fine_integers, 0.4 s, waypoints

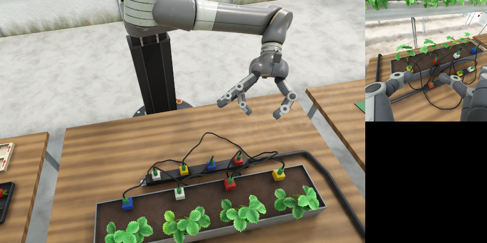R 714 203 1083, 71 -42 -57, -50 -86 0, 59, tips 0 -42 167, 30 125 157, 0 40 169, -30 126 156. Base. Camera 1091 -137 1621, -61 15 -78, 30 95 -5
71415,20346,108296,24977,-6734,13017,5928,0,-4209,16742,3034,12465,15702,0,4049,16893,-3034,12554,15610,0,0,0

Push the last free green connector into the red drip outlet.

71167,20565,113809,25989,-7025,11558,6038,0,-4301,16668,3034,12453,15756,0,4074,16901,-3034,12563,15581,-17,-1,1
